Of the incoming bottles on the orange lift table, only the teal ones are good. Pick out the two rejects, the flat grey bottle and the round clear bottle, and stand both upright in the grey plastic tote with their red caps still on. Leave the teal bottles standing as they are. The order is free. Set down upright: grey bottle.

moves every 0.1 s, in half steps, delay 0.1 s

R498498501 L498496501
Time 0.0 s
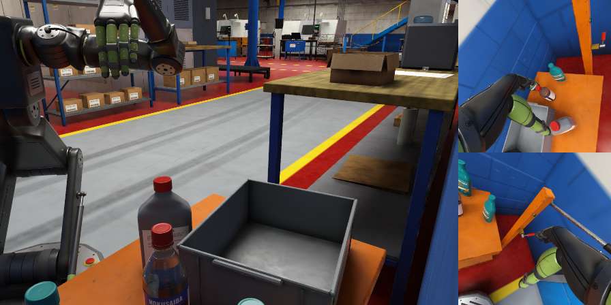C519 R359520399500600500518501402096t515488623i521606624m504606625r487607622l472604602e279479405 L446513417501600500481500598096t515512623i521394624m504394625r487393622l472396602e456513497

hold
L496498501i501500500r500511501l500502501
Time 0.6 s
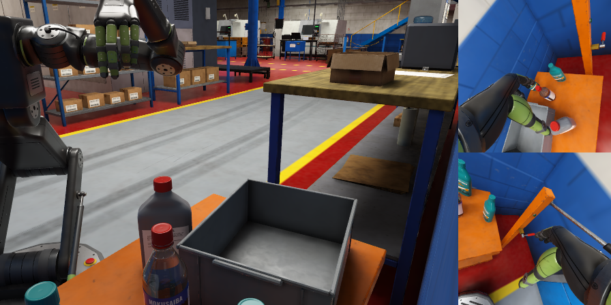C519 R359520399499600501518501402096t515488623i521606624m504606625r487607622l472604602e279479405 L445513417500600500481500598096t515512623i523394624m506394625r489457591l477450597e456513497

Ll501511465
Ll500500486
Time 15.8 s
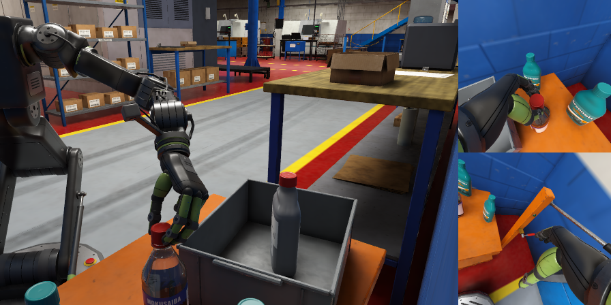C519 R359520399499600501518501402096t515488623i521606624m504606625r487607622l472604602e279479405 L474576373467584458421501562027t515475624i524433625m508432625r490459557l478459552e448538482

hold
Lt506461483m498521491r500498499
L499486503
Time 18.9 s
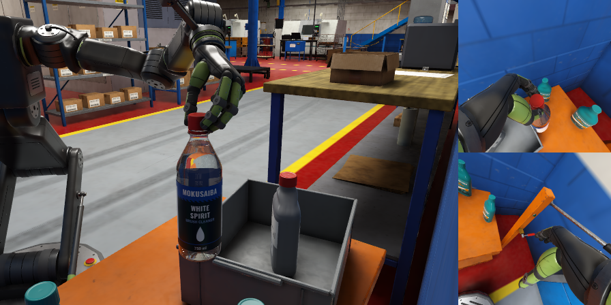C519 R359520399499600501518501402096t515488623i521606624m504606625r487607622l472604602e279479405 L492531387466585459423500563027t515475624i524433625m508432625r490457556l478458551e454520482

L578502565499502498500
L571516557499502498500
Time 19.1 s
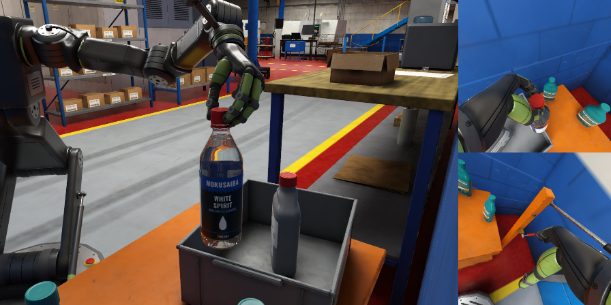C519 R359520399499600501518501402096t515488623i521606624m504606625r487607622l472604602e279479405 L501531394465585459423499564027t515475624i524433625m508432625r490457556l478458551e454518485

L561528545
L549548535
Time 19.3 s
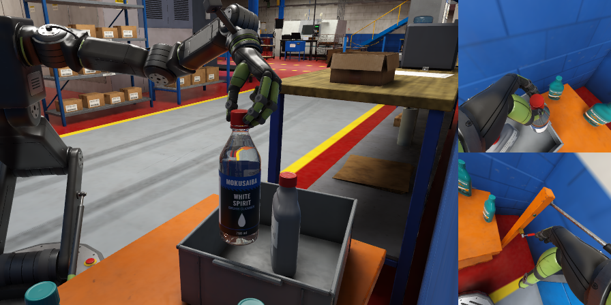C519 R359520399499600501518501402096t515488623i521606624m504606625r487607622l472604602e279479405 L509534400465585460424500565027t515475624i524433625m508432625r490457556l478458551e455518485

L538566528
L526584523500500500500
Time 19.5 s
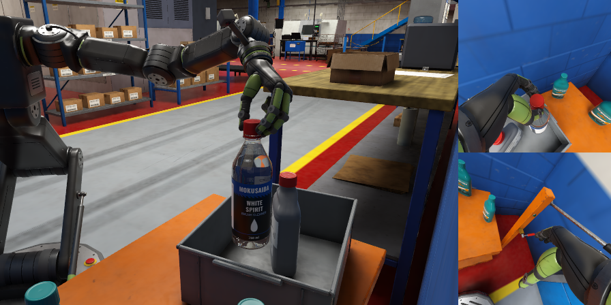C519 R359520399499600501518501402096t515488623i521606624m504606625r487607622l472604602e279479405 L514540403465585460424500565027t515475624i524433625m508432625r490457556l478458551e454518484

L516594518t507460482i497521493
L507598510
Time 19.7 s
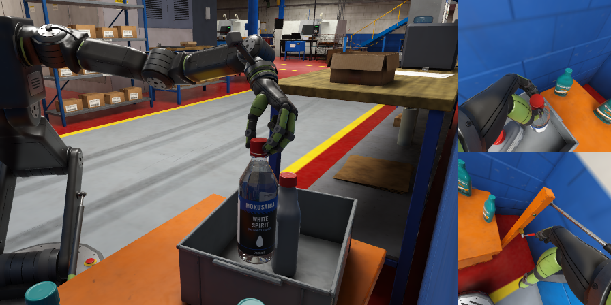C519 R359520399499600501518501402096t515488623i521606624m504606625r487607622l472604602e279479405 L517550405465584460424500565027t515475624i524433625m508432625r490457556l478458551e454520483

L502592506499502498500
L497574505
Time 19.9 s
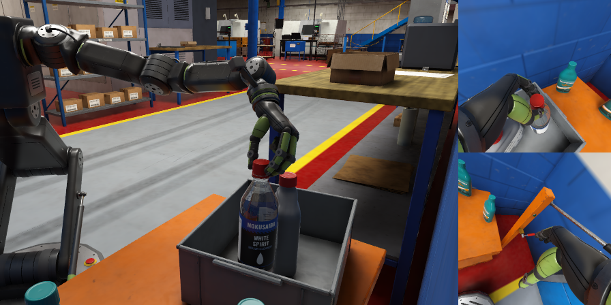C519 R359520399499600501518501402096t515488623i521606624m504606625r487607622l472604602e279479405 L518562405465584460424500565027t517475624i524433626m508432625r490457556l478458551e453524481

L495554504
L495536504
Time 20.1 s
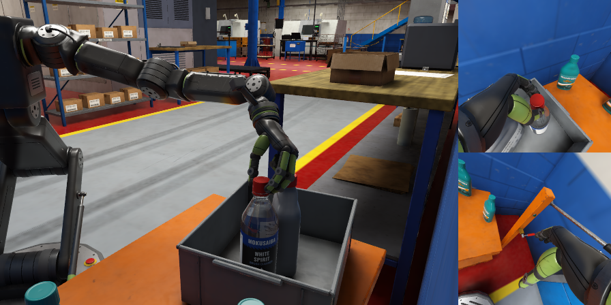C519 R359520399499600501518501402096t515488623i521606624m504606625r487607622l472604602e279479405 L518570405465585460425500566027t517475624i524433626m508432625r490457556l478458551e451526479

L494520502
L495504504
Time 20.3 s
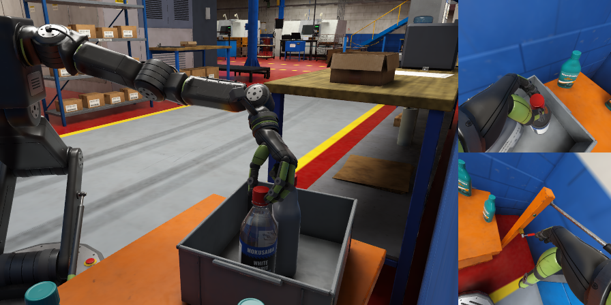C519 R359520399499600501518501402096t515488623i521606624m504606625r487607622l472604602e279479405 L518575405465584460425500566027t517475624i524433626m508432625r490457556l478458551e451527476

hold
Lt503460482
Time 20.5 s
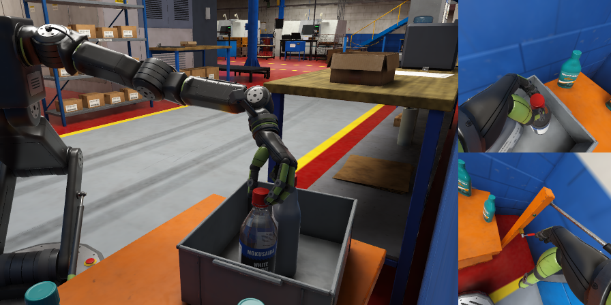C519 R359520399500600501518501402096t515488623i521606624m504606625r487607622l472604602e279479405 L518575405465584460425500566027t518475624i524433626m507433625r490457556l478458551e450526474

L495498504
hold
L494500502t502469489i498517495m498516494
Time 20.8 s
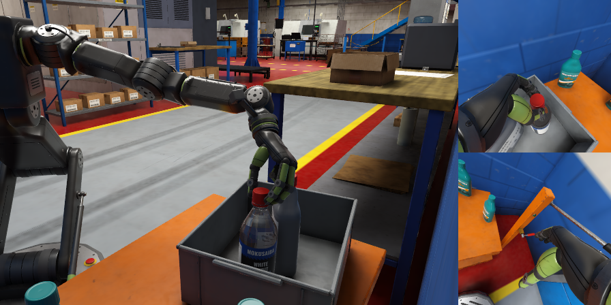C519 R359520399499600501518501402096t515488623i521606624m504606625r487607622l472604602e279479405 L518575406465584460425500566027t518475624i524433626m508433625r490457556l478458551e450526474

L494502502t500489498i499506499m499506499
Lt500501500i500499500m500499500
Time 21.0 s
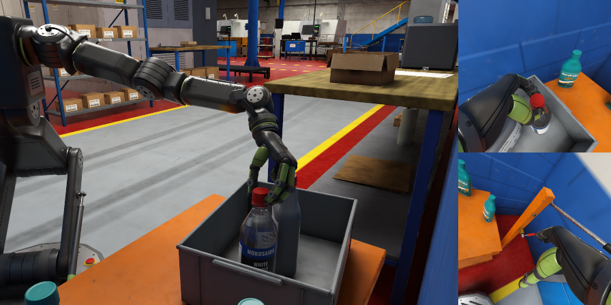C519 R359520399499600501518501402096t515488623i521606624m504606625r487607622l472604602e279479405 L518575405465584460425500566027t518475624i525433626m507433625r490457556l478458551e450526474

Lt500503500i499497500m501497500
L495500504t500504500i499495500m501495500
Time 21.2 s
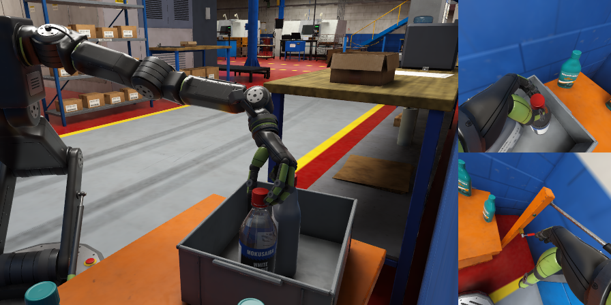C519 R359520399500600501518501402096t515488623i521606624m504606625r487607622l472604602e279479405 L518575405465584459425501566030t518477625i525432626m507432625r490457556l478458551e450525473

L495498504t498515499i500484499m500483500r500502504l500501504
L497490505t497518499i500484499l500501503
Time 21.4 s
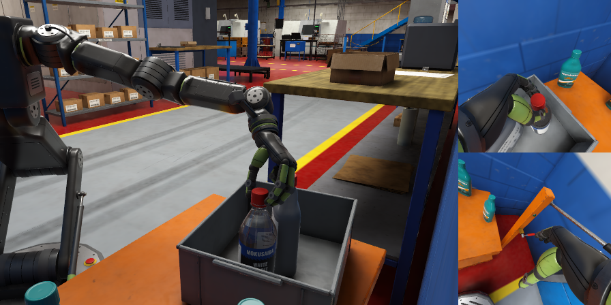C519 R359520399499600501518501402096t515488623i521606624m504606625r487607622l472604602e279479405 L518576405465585460425500566035t519479625i524430626m508430625r490457556l478458551e450526474

L503472510t497513499r500502507l501502506
L507454517t498503500i499496500m499497500r500501504l500501503
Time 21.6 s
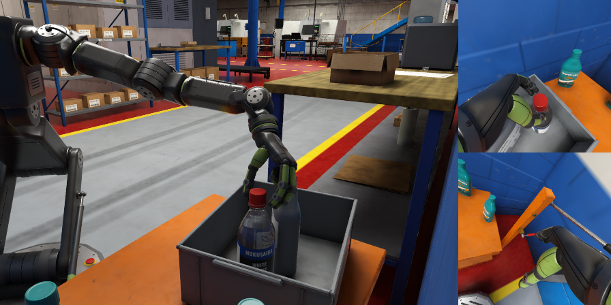C519 R359520399499600501518501402096t515488623i521606624m504606625r487607622l472604602e279479405 L518575406465585460425500566062t516493624i524416625m507416625r490459559l478459554e450525474

L512428524t499498500r500500504l500500503
L514406525r500500502l500500502
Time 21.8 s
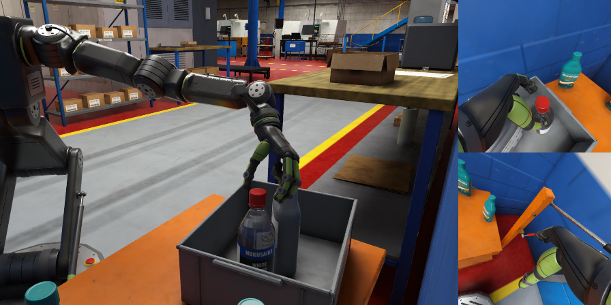C519 R359520399499600501518501402096t515488623i521606624m504606625r487607622l472604602e279479405 L519571407465585460425500566066t515495624i524414625m507415625r490459562l478460556e451524475

L508396518t500498500i500501500r500500502
L501400508r500500502
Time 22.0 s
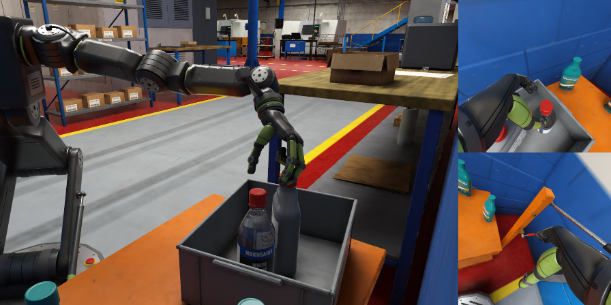C519 R359520399499600501518501402096t515488623i521606624m504606625r487607622l472604602e279479405 L522562410465585460425500566064t515493624i523414625m507415625r490459564l478460558e452520476

L497422503l501500501
L494446502r500501501
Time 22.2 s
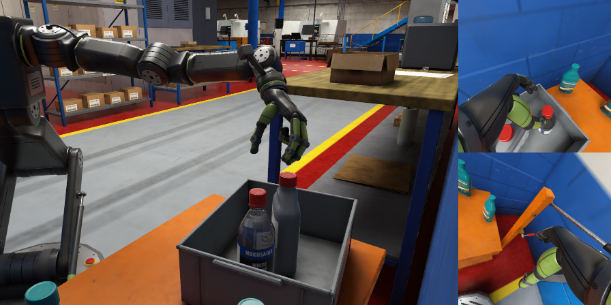C519 R359520399499600501518501402096t515488623i521606624m504606625r487607622l472604602e279479405 L522551410465585460425500566063t515492624i524415625m506415625r490459565l478461558e453516478

L494472502
hold
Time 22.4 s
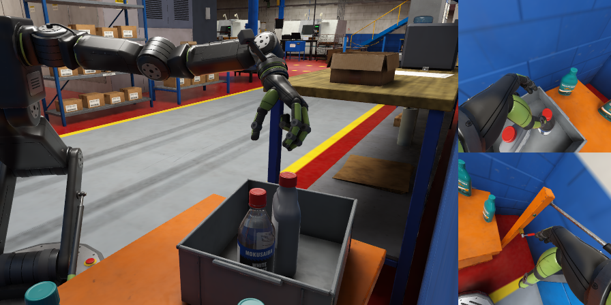C519 R359520399499600501518501402096t515488623i521606624m504606625r487607622l472604602e279479405 L522545410465585460425500566063t515492624i524415625m506415625r490459566l479461559e453513477

hold
hold
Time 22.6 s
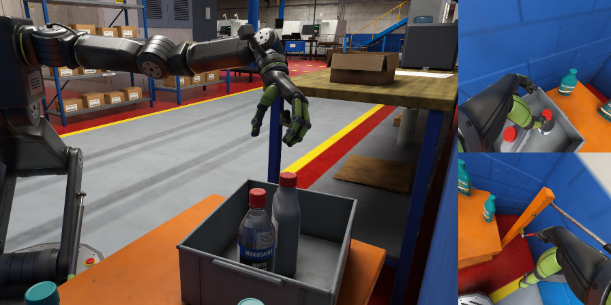C519 R359520399499600501518501402096t515488623i521606624m504606625r487607622l472604602e279479405 L522544411465585460425500566063t515492624i524415625m506415625r490460566l479460559e453513477

hold
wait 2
L492498501
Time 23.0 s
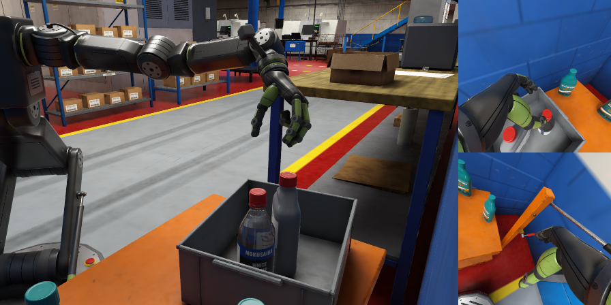C519 R359520399499600501518501402096t515488623i521606624m504606625r487607622l472604602e279479405 L522545410465584460425500566063t515492624i524415625m506415625r490460566l479460559e453513477

hold
hold
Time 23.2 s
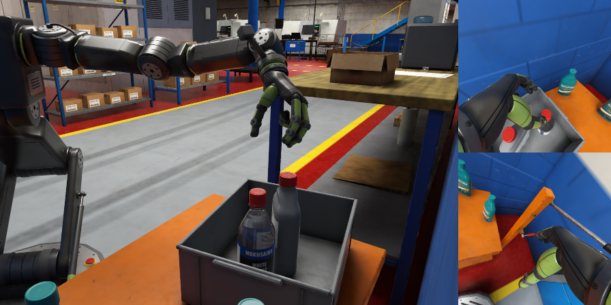C519 R359520399499600501518501402096t515488623i521606624m504606625r487607622l472604602e279479405 L522545410465584460425500566063t515492624i524415625m506415625r490460566l479460559e453513478

hold
hold
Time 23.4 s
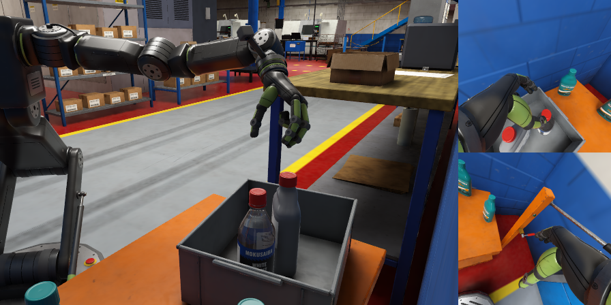C519 R359520399499600501518501402096t515488623i521606624m504606625r487607622l472604602e279479405 L522545410465584460425500566063t515492624i524415625m506415625r490460566l479460559e454514478

hold
hold
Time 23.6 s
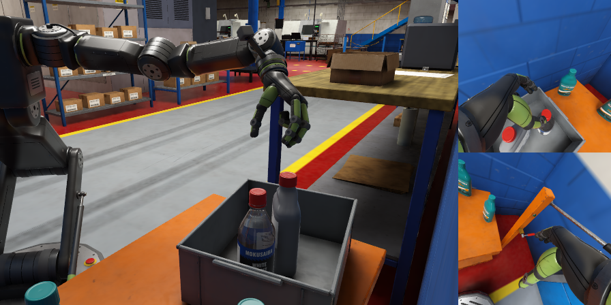C519 R359520399499600501518501402096t515488623i521606624m504606625r487607622l472604602e279479405 L522545410465584460425500566063t515492624i524415625m506415625r490460566l479460559e454514478

hold
hold
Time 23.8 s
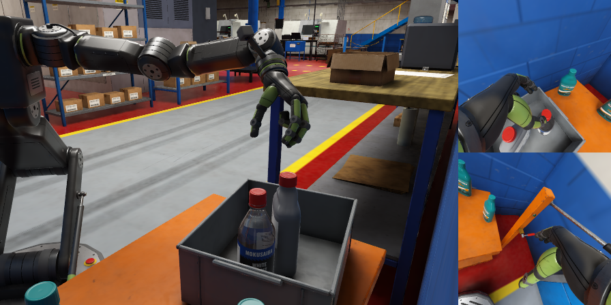C519 R359520399499600501518501402096t515488623i521606624m504606625r487607622l472604602e279479405 L522545410465584460425500566063t515492624i524415625m506415625r490460566l479460559e454514478

hold
hold
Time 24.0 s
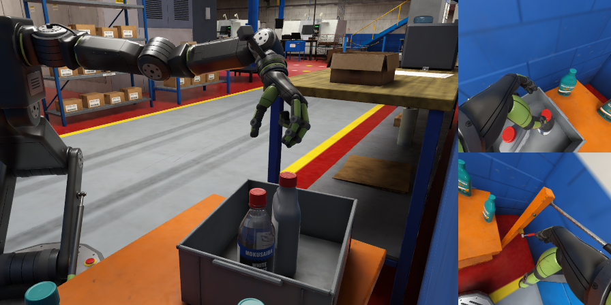C519 R359520399499600501518501402096t515488623i521606624m504606625r487607622l472604602e279479405 L522545410465584460425500566063t515492624i524415625m506415625r490460566l479460559e454514478

done
